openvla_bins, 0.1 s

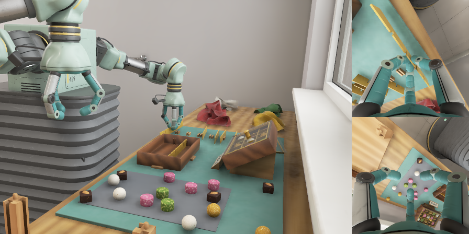R -221 -2 663, -3 97 23, 23 -21 95, 44, tips 0 -30 132, 26 15 132, -26 15 132. L -13 40 1347, -4 97 22, -90 -13 41, 2, tips 0 10 147, 7 -5 146, -7 -5 146. Base. Camera 384, 4 -97 -22

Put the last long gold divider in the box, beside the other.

128 128 128 128 128 128 79 128 128 128 128 128 128 128 128 128 127 121 119 128 128 128 1 128 128 128 128 128 128 128 128 128 128 128 128
